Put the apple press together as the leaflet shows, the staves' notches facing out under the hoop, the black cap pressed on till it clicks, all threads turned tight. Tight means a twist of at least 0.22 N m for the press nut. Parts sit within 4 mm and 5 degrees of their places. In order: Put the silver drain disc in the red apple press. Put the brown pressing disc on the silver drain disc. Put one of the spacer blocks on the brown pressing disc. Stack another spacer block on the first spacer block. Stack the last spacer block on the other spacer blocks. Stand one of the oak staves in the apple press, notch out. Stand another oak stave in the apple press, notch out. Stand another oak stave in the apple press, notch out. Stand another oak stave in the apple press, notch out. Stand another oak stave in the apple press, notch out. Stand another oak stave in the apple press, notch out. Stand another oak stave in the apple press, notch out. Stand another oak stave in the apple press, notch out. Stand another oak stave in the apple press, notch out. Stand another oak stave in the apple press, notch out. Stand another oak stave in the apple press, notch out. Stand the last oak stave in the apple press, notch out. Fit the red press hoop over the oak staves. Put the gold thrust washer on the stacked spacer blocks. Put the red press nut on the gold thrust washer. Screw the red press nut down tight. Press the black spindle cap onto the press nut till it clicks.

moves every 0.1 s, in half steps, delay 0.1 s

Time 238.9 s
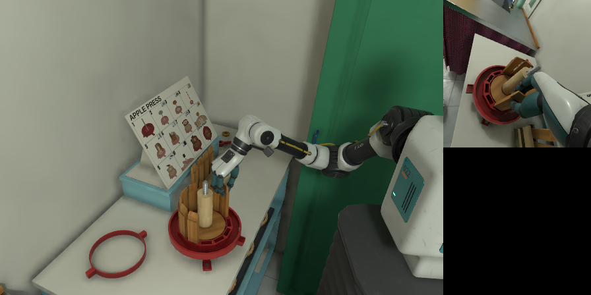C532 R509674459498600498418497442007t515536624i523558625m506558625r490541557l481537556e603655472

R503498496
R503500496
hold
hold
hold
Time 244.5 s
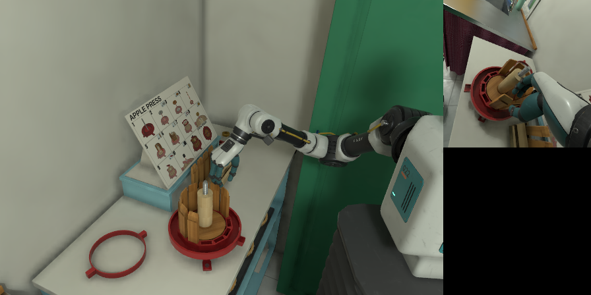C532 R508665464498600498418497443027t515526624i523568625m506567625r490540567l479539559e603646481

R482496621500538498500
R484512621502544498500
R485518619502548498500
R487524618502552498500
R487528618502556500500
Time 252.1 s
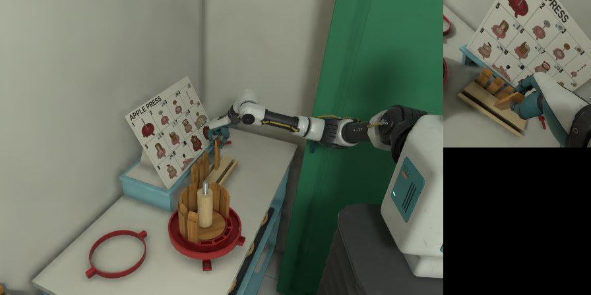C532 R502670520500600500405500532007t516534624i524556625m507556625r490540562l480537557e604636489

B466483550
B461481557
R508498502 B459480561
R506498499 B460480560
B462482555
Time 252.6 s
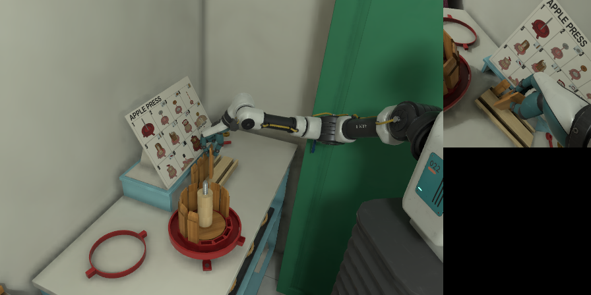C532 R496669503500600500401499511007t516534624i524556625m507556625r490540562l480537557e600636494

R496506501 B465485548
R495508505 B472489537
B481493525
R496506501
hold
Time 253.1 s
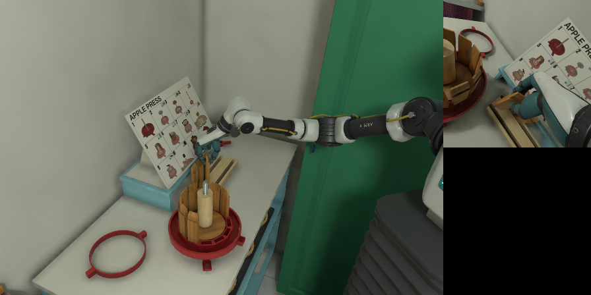C532 R494669494500600500400500500007t516534624i524556625m507556625r490540562l480537557e596638493

R493504495
R496504497
hold
hold
hold
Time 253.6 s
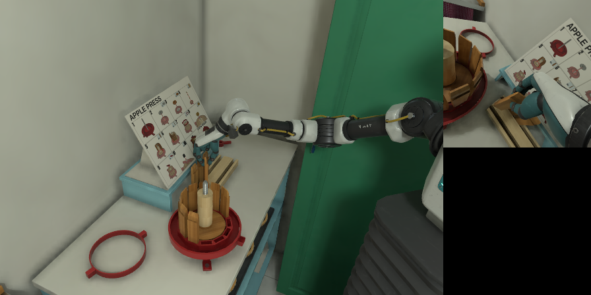C532 R492670493500600500400500500007t516534624i524556625m507556625r490540562l480537557e596638493

hold
hold
R514496480502500498500
R528492463503498496500
R546484442505496493500
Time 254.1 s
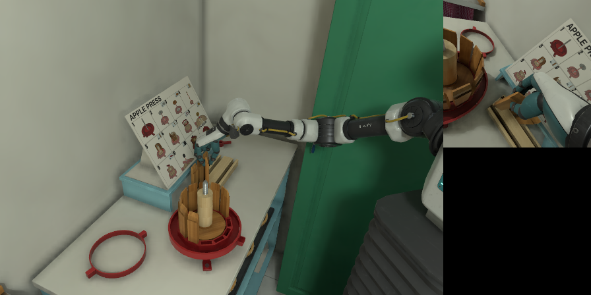C532 R495669490501600501400501500007t516534624i524556625m507556625r490540562l480537557e598638494

R558480426506496491500
R568480412506494489500
R574484405506494489500
R575494401504494491500
R569504398499494494500
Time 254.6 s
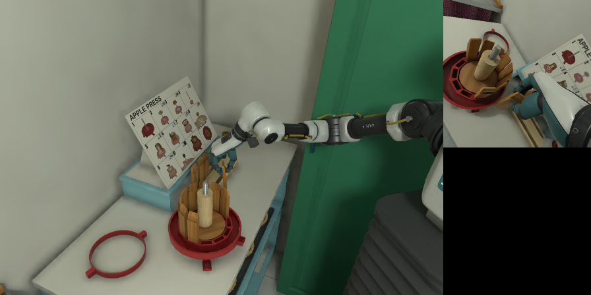C532 R510665473507600506400508496007t516534624i524556625m507556625r490540562l480537557e603639497

R548516401496494501500
R522520409493496507500
R496522426492496511500
R480518447491496513500
R481518472
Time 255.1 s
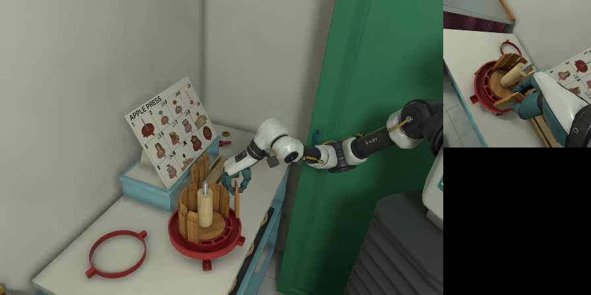C532 R516669451502600501400502491007t516534624i524556625m507556625r490540562l480537557e606658478

R490516488
R498510498
R502506498500500502500
R502502498
hold
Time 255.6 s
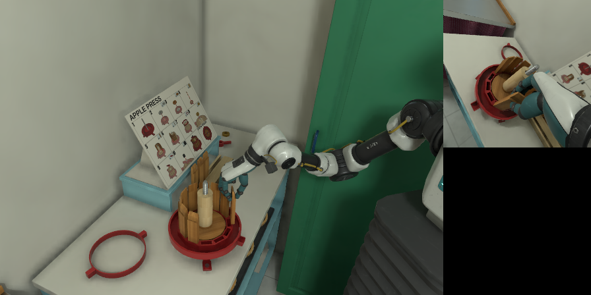C532 R515671450500600500400500491007t516534624i524556625m507556625r490540562l480537557e607659476

hold
hold
hold
R499502496
hold
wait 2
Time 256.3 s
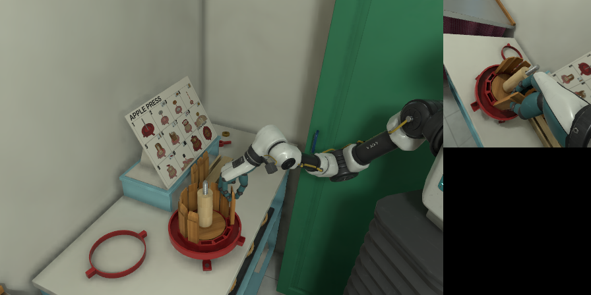C532 R515671449500600500400500491007t516534624i524556625m507556625r490540562l480537557e607660475

R498502498
R496506497
R492508498
R492510498502498500500
R494508499
R496510499
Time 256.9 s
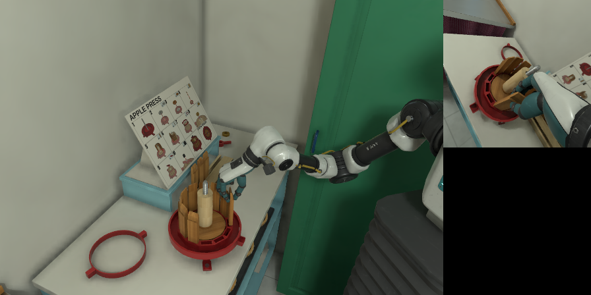C532 R513673449500600500400500490007t516534624i524556625m507556625r490540562l480537557e606660474

R498510500
R500512498500500502500
R503512496
R503512496
R500512498
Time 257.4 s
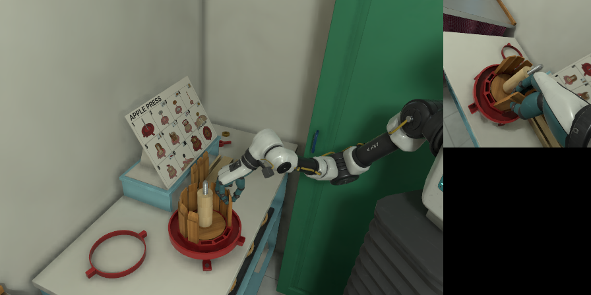C532 R512675449499600501401499490007t516534624i524556625m507556625r490540562l480537557e607661473

R500512498
R500512498
R502512498
R502514498
R502512498
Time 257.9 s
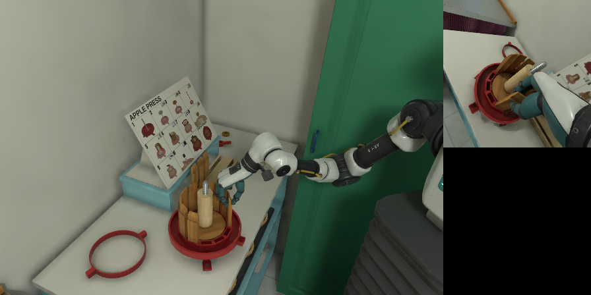C532 R512678450499600501401499490007t516534624i524556625m507556625r490540562l480537557e608662472

R500510498
hold
Rm499492496l500499500
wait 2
Rt501510497i499494498m500495498
Rt500499500i500499500m500499500l500501500
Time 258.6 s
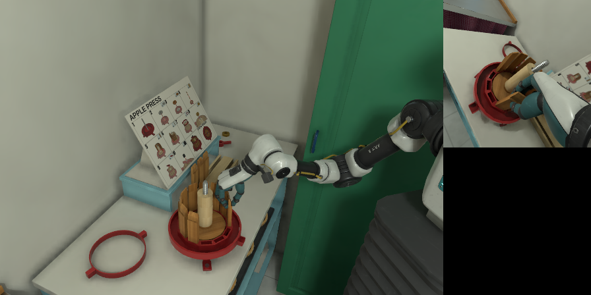C532 R512679450499600501401499490007t516534624i524556626m507556625r490540562l480536557e608663472

Rt500498500i500502500m500502500
Rt500496500i500504500m500504500
Rt500492500i500512500m500511500r500500501l500501501
Rt500492501i500510500m500510500r500500503
Rt500497501m500507500l500502502
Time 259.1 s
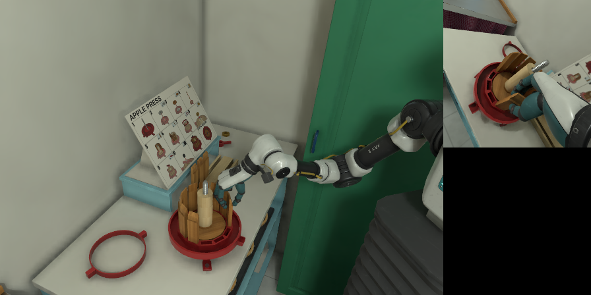C532 R512679450499600501401499490025t515526624i524566626m507566625r490540562l479537558e608663472

Rm500502500r500500504
Rr500500504
Ri500499500r500500504
Rr500501504
hold
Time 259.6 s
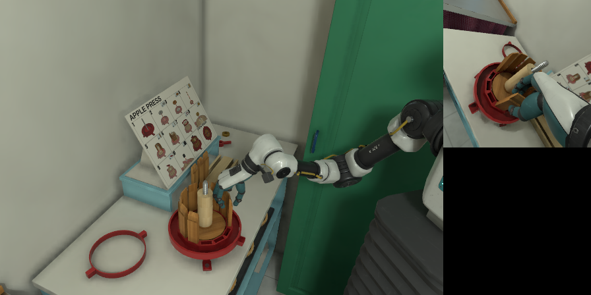C532 R512679450498600501401498490026t515526625i524567626m507568625r490540566l479538559e608663472

hold
hold
R500496498r499500502
R502474498
R500448502498502498500r499500500
R498428512500504500500r500500498
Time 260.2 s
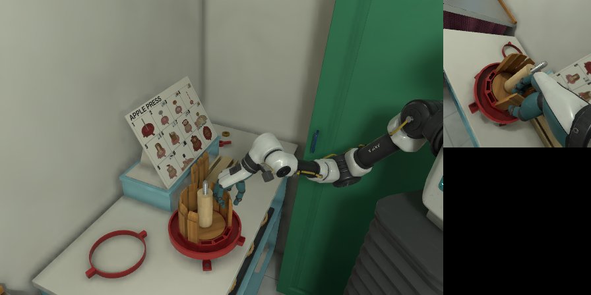C532 R513676450499600501400499490026t515526625i524567626m507568625r490540568l479538559e606661474

R489428536500510500500
R481444574500518500500
R471466604500524498500
R468484618500528500500
R466500620498528500500
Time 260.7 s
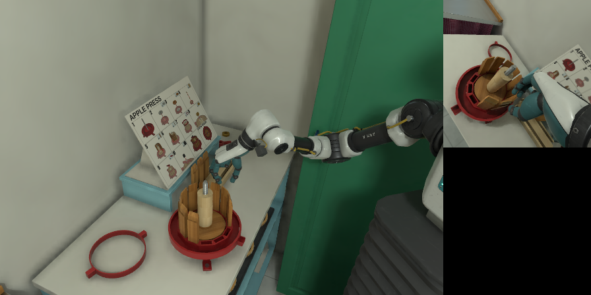C532 R508662466500600501400500504026t515526625i524567626m507568625r490540567l479539559e602643493

R465516615500528500500
R465528615500528500500
R465534615500526502500
R469536616500522502500
R473538617502522500500
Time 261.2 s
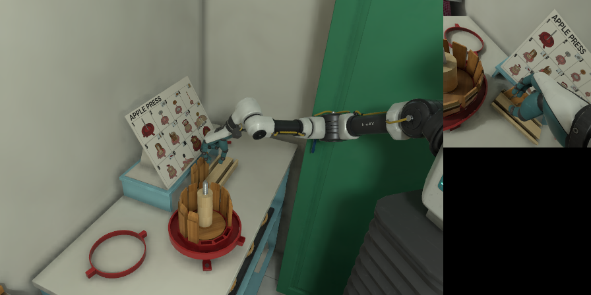C532 R498667496500600499404500527026t515526625i524567626m507568625r490540567l479539559e601635498

R476538611502520500500
R478536600502516500500
R484530582502512500500
R488524559502508500500
R493514533502506500500
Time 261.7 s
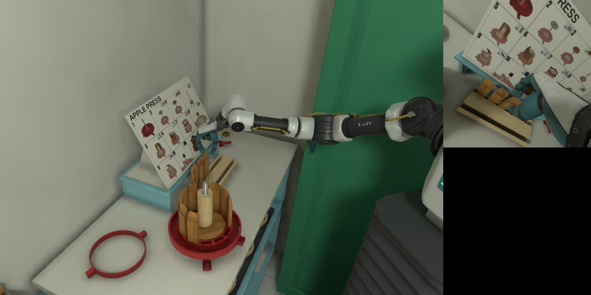C532 R492675521500600499409501540026t515526625i524567626m507568625r490540567l479539559e592636492

R498508512
hold
hold
R503500496
hold
hold
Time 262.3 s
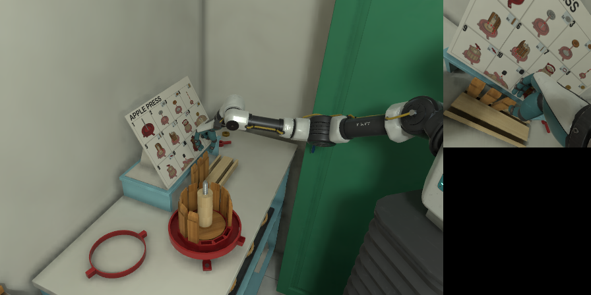C532 R491676524500600500409500542026t515526625i524567626m507568625r490540567l479539559e591636491

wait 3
R502498498
hold
hold
R502500498
hold
hold
R502516498
R502532498
R503550496
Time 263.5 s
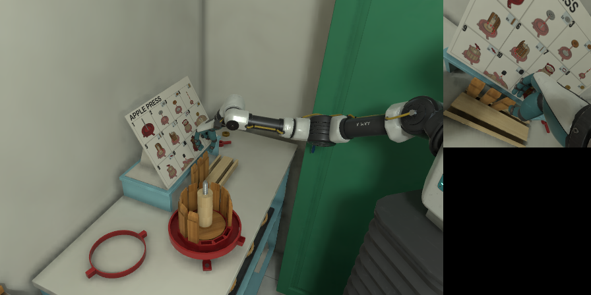C532 R491678525500600500409500542026t515526625i524567626m507568625r490540567l479539559e591637490

R503554496
R503548496
R503536496
R502518498
hold
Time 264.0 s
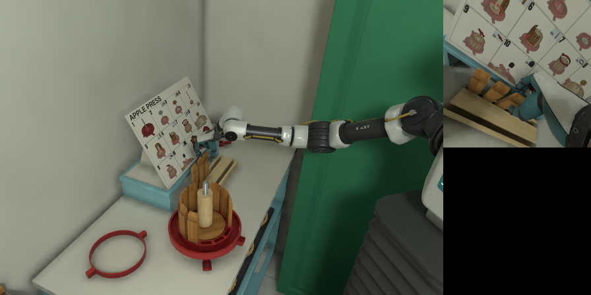C532 R491688524500600499409501542026t515526625i524567626m507568625r490540567l479539559e590640487

R502500498
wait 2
Rt500506500i500494500m500495500
R503502496
Rt500506500i500494500m500495500
R502502498t500506500i500494500m500495500
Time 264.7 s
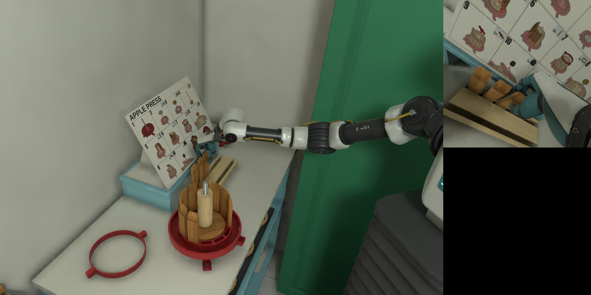C532 R491689524500600500409500542015t516532625i524561626m507563625r490540567l479539559e590640487

Rt499506500i500494500m500495500
Rt499506500i500493500m500495500
Rt500501499i499498499m500494500
Rt501508497i499495498m499497499r500500499
Rt502517494i498492497m499495497r500500497l500501498
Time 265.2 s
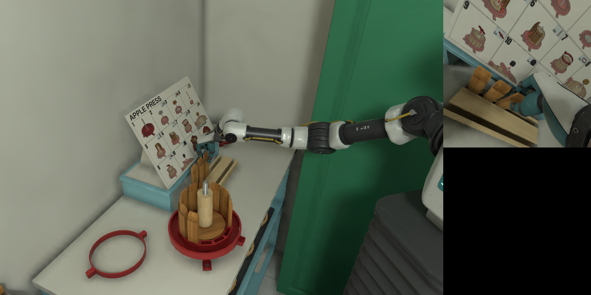C532 R491689524500600500409500542009t515533625i524557626m507557626r490540567l479539559e590640487

Rt503526490i498489496m499492495l501500497
Rt503526490i497488495m499491495r500500497l501500497
Ri497487495m499490495r500500497l501501497
Rr500500497l501501498
Rl502498500
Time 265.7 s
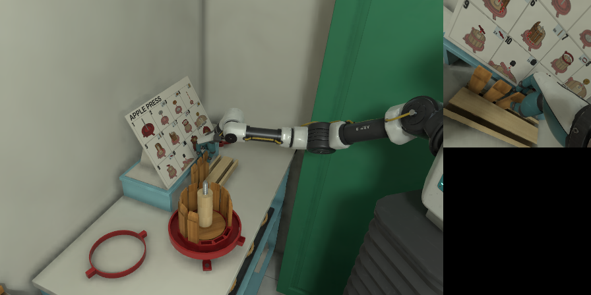C532 R491689524500600500409500542007t515536625i524557626m506558625r490540562l479540555e590640487

Rl501498501
Rl501498501
Rl501499502
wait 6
R502480498
R503460496
R508446489502500498500
R519448475503502496500
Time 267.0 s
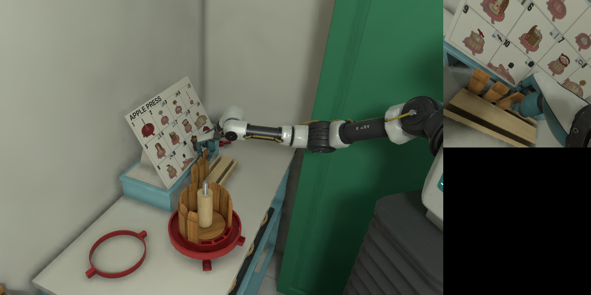C532 R491684524500600500409500542007t515536625i524557626m506558625r490540561l480537557e591639489

R538450451506504491500
R556450425507506487500
R568450405507508485500
R568452395507506487500
R562462384
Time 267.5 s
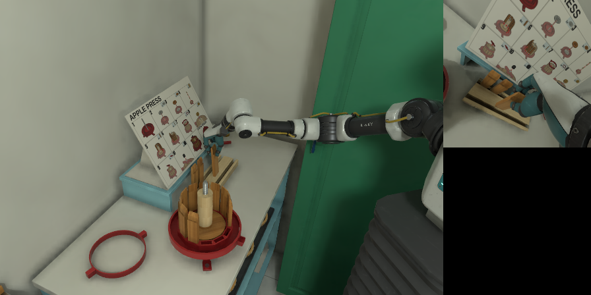C532 R502673511507600505411504546007t515536625i524557626m506558625r490540561l480537557e601636497

R553472376
R544484370498498500500
R537492367497496504500
R533496362495492505500
R533498364495492507500
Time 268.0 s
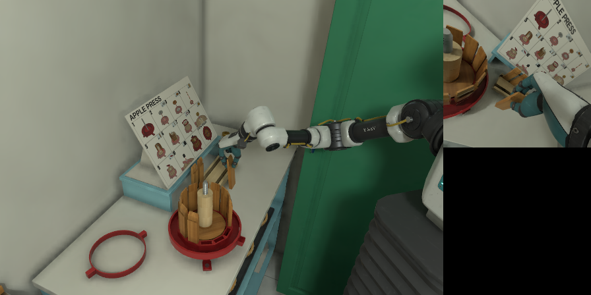C532 R516666479508599506411504545007t515536625i524557626m506558625r490540561l480537557e605650487

R533498366495492507500
R530498369496494507500
R510504378497496505500
R485514389495498505500
R463522421495500503500
